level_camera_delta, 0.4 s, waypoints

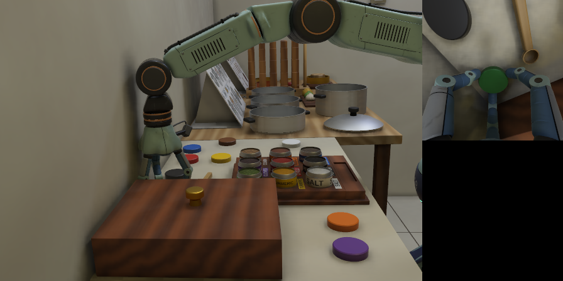R -125 352 870, 0 100 0, 38 0 -93, 51, tips 0 -33 147, 30 17 147, -29 17 147. Base. Camera 367, -2 27 96, 100 6 0

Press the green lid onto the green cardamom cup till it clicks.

R499502500500500500504t500497499i502501499m498501499 B499500500
